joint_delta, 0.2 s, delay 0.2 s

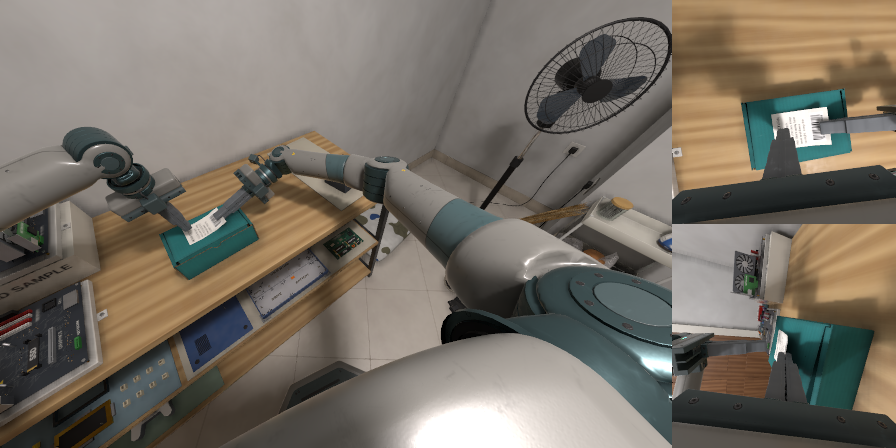R joints 69 14 -81 54 -36 65 -1, 676 108 102, -27 90 -34, 9 -33 -94, 0. L joints 84 40 -83 102 79 -86 79, 651 192 128, 16 -6 -98, 29 -95 11, 0. Torso joints 687. Base. Head -24 50. Camera 127 -30 607, 58 -26 -77, -40 -92 0

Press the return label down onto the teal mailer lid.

R500501499504498496499499 L495501499501495504500500 B500500500
